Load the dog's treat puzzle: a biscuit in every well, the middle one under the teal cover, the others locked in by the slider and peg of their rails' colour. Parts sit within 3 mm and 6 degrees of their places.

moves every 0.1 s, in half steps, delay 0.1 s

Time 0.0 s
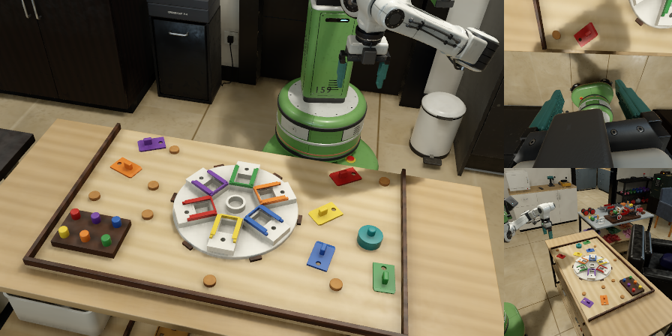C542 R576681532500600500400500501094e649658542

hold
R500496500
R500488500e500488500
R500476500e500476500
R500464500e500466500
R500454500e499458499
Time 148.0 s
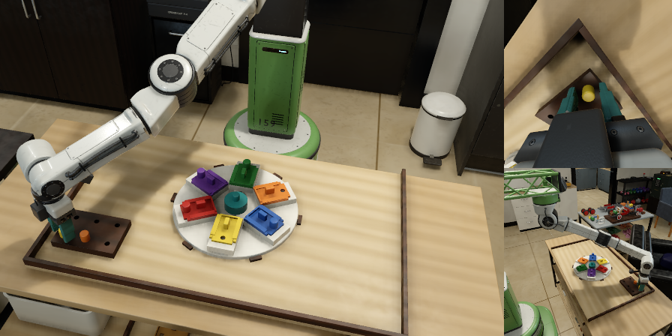C542 R391737450500600500427500568039e460650485

hold
hold
hold
hold
R500474500
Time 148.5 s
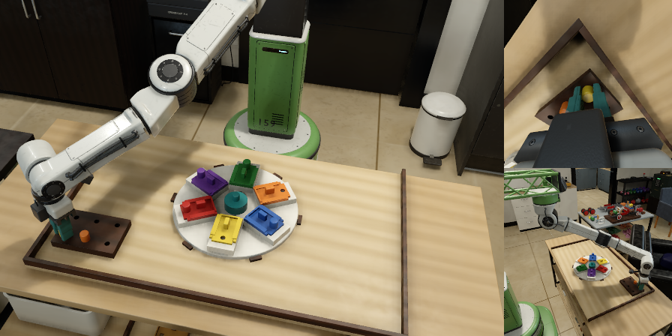C542 R391737450500600500427500568020e460650486

R503450500
R516440498
R537448499
R574462497e602502455
R609476495e632510457
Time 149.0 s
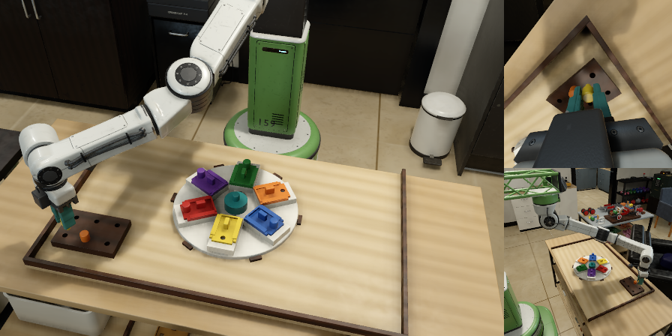C542 R396725450500600499427500568020e470648479

R629486495e640518468
R630492496e636518481
R629496495e632514492
R630498493e628512503
R630500493e625510513
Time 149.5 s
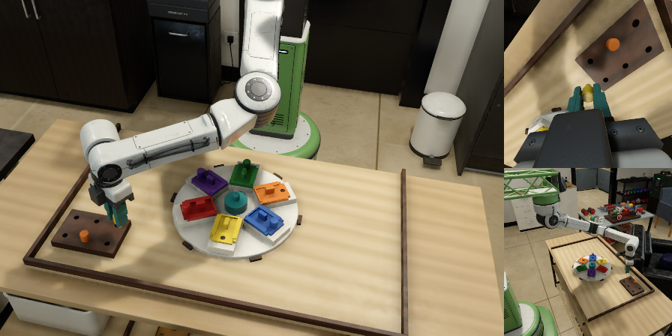C542 R429722448500600500427500568020e505652471

R630500493e620506519
R630500493e618502526
R630502493e613500533
R629504495e608496539
R626506494e600496546
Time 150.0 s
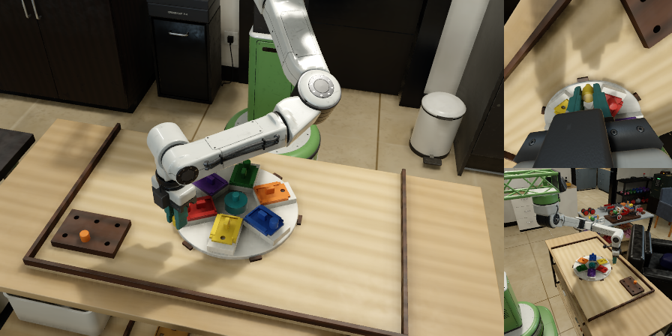C542 R464722447500600500427500568020e537653477

R610510494e583496544
R589516496e561500538
R554520498e536504525
R524522498e513506513
R506516501
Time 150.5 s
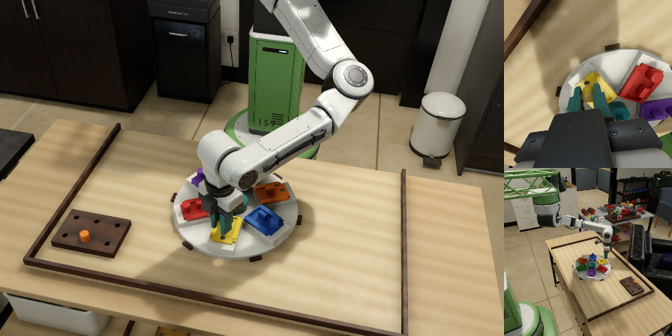C542 R487726446500600500427500568020e557653488

hold
R500500500
hold
hold
R500504500
R499508498
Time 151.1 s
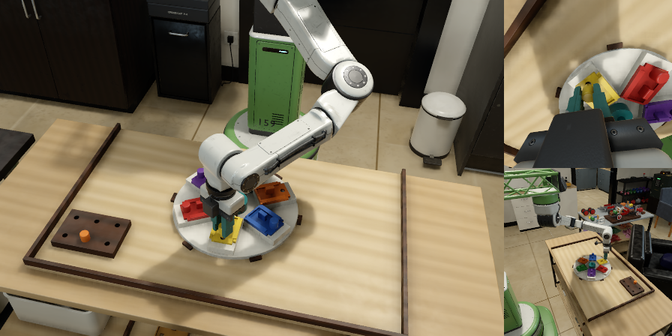C542 R487728446500600500427500568020e557654488

R500510500
R500510500
R500510500
R500512500
R500518500498502501500
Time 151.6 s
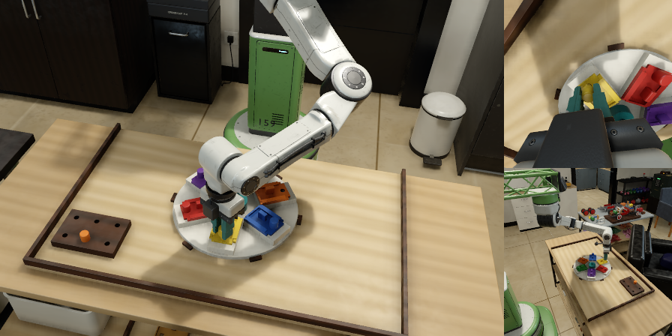C542 R487730446500600500427500568020e556655488

R500520500
R500520500
R500520500
R500520500
R500520500
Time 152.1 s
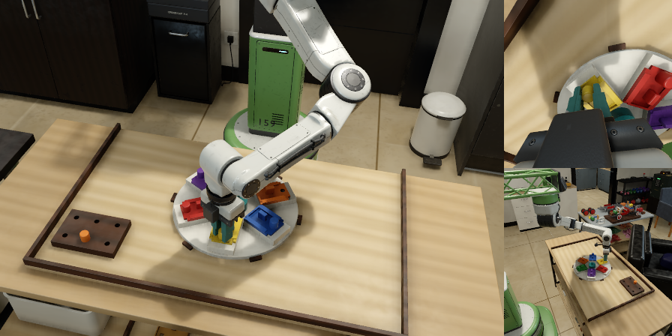C542 R487732446500600500427500569020e556656489

hold
hold
R500506500
R500500500500500500510
R500500500500500500509
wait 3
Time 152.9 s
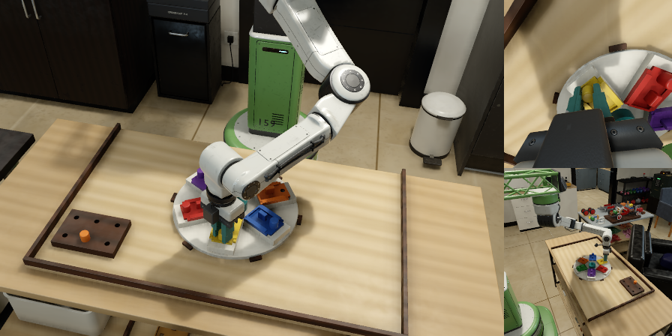C542 R487733446500600500427500569024e556657489

R500498500
R500494500
R500480500
R497464500500500500511
R480458501
